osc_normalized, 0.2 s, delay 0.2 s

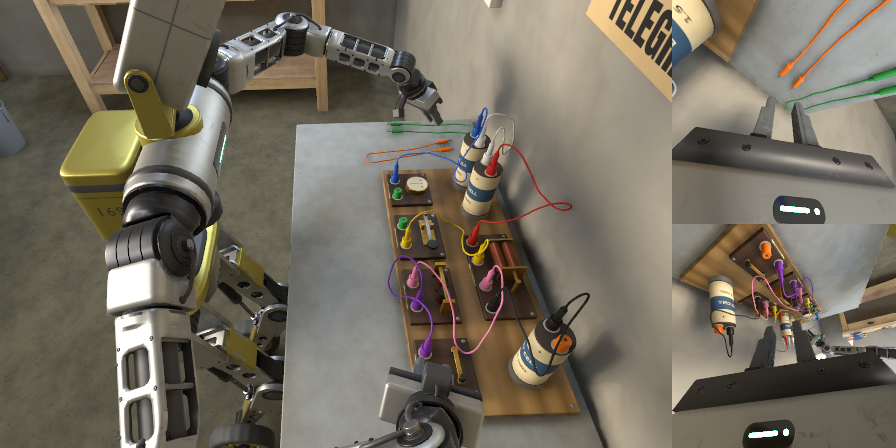R 425 -348 258, 26 70 -67, -94 34 0, 24. L 600 437 119, 55 10 -83, -47 86 -20, 24. Base. Camera 291 -582 845, 1 66 -75, 100 -4 -2

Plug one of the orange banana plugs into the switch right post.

[0.000, 0.000, 0.000, 0.000, 0.000, 0.000, 0.56, 0.021, 0.041, -0.132, 0.099, -0.027, -0.091, 0.57, 0.000, 0.000, 0.000]
